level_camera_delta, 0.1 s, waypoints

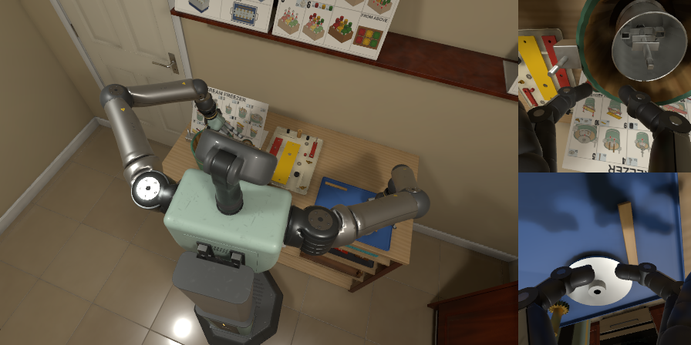R 608 1272 575, -3 100 -9, 76 -4 -65, 19, tips 0 -19 129, 23 100 131, 0 18 131, -23 101 130. L -148 1056 860, 20 98 5, -86 16 48, 27, tips 0 24 145, 23 -100 132, 0 -21 146, -23 -100 132. Base. Camera 1327, 2 85 53, 100 -3 0

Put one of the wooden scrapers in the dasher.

R533517489505482492502t500498500i500503497m500501500r500502499 L499501500500499500499t500499500i500498498m500500500r500497497 B500501500
